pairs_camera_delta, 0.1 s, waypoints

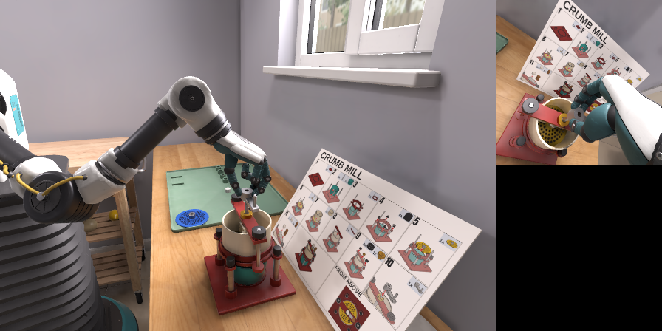R -5 53 572, 0 94 33, 98 -6 16, 15, tips 14 32 124, 24 60 125, 6 63 125, -10 43 56, -22 42 51. Base. Camera 490, 1 -93 -36

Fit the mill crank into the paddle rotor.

position x=+0 y=+6 z=+3 rotation rx=-0.2 ry=-0.9 rz=-0.8 grip=-15 thumb thumb_x=+1 thumb_y=+15 thumb_z=-5 index index_x=-2 index_y=-6 index_z=-2 middle middle_x=+0 middle_y=-9 middle_z=-3 ring ring_x=+0 ring_y=+0 ring_z=+0 little little_x=+0 little_y=+0 little_z=+0 | base forward=+0 left=+0 turn_left=+0.0
